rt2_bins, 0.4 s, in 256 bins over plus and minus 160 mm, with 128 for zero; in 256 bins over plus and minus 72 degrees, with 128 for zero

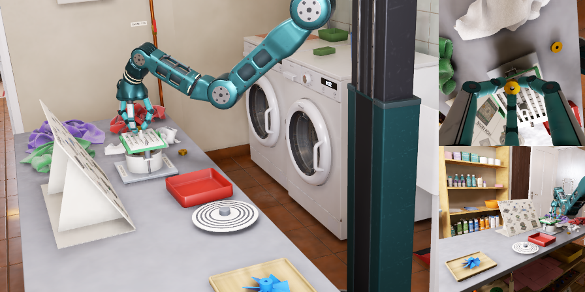R 557 -304 944, 0 0 -100, -70 72 0, 25, tips 0 -21 152, 18 11 152, -18 10 152. Base. Camera 624 1483 1514, -17 -92 -35, -98 20 -7

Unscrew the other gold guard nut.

0 128 128 128 128 128 78 201 128 123 129 133 130 129 123 131 129 128 128 128
